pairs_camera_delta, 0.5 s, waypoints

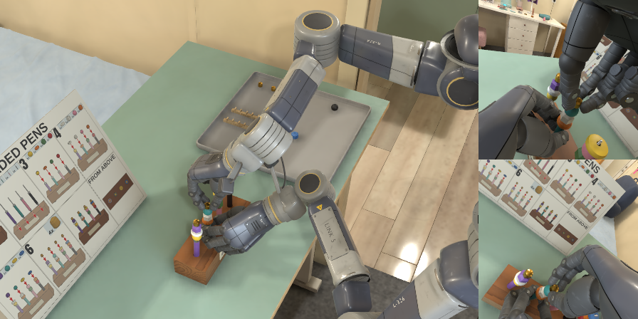R -61 87 1278, 0 72 69, -89 -31 32, 5, tips 14 37 125, 24 58 126, 6 57 125, -10 42 61, -22 40 55. L -63 137 1328, -69 10 72, 54 -59 60, 4, tips 15 -39 124, 21 -56 125, 4 -60 125, -12 -53 122, -27 -55 109. Base. Camera 1111, 0 -72 -70

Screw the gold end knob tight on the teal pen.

R: position x=+0 y=+1 z=-1 rotation rx=+0.3 ry=+34.6 rz=+33.0 grip=+5 thumb thumb_x=+0 thumb_y=-3 thumb_z=+0 index index_x=+0 index_y=+3 index_z=+0 middle middle_x=+0 middle_y=+4 middle_z=+0 ring ring_x=+0 ring_y=+0 ring_z=+0 little little_x=+0 little_y=+0 little_z=+0 | L: position x=+0 y=+1 z=-1 rotation rx=+0.1 ry=+0.0 rz=+0.0 grip=-4 thumb thumb_x=+1 thumb_y=-16 thumb_z=-6 index index_x=-1 index_y=+9 index_z=-3 middle middle_x=+0 middle_y=+7 middle_z=-3 ring ring_x=+0 ring_y=+0 ring_z=+0 little little_x=-1 little_y=+0 little_z=+0 | base forward=+0 left=+0 turn_left=+0.0
